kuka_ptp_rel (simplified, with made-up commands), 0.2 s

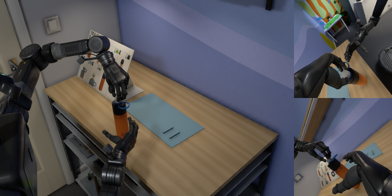R joints 30 7 -52 108 -149 21 -98, 394 201 154, -16 99 2, 98 16 13, 96, tips 15 -9 124, 21 103 125, 4 104 125, -13 104 122, -28 102 103. L joints 131 71 -112 102 127 -72 -39, 425 298 229, 0 0 -100, -38 92 0, 25, tips 15 -23 125, 23 -62 126, 5 -64 126, -10 -42 56, -22 -42 51. Torso joints 264. Base. Camera 277 -698 900, 22 79 -57, 95 -31 -6

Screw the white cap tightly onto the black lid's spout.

L: PTP_REL {A1 1.42, A2 -1.42, A3 1.97, A4 -2.23, A5 1.22, A6 -3.09, A7 1.09}
L: GRIP(43.2)
L: SET_thumb({thumb_x -0.1, thumb_y 6.7, thumb_z 0.0})
L: SET_index({index_x 0.0, index_y -11.3, index_z 0.0})
L: SET_middle({middle_x 0.0, middle_y -10.6, middle_z 0.1})
L: SET_ring({ring_x 0.2, ring_y 2.2, ring_z 6.1})
L: SET_little({little_x -0.6, little_y 0.6, little_z 2.4})
